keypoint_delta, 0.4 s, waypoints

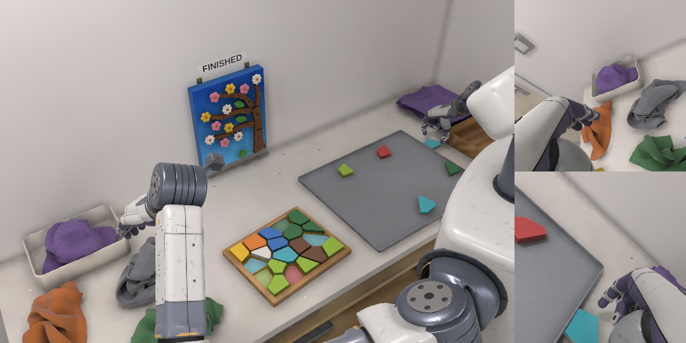R 556 984 1357, -1 100 0, -64 0 77, 35, tips 15 12 124, 15 81 126, 6 43 74, -10 40 66, -21 39 59. L -213 670 626, 0 100 0, 79 0 -61, 96, tips 15 12 123, 21 -106 124, 4 -106 125, -12 -107 122, -28 -104 102. Base. Camera 1028, -3 63 77, 100 5 0

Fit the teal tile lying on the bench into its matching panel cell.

R499526500503500496498500504t500500500i500500500m500500500r500500500l500500500 L500500500 B500500500
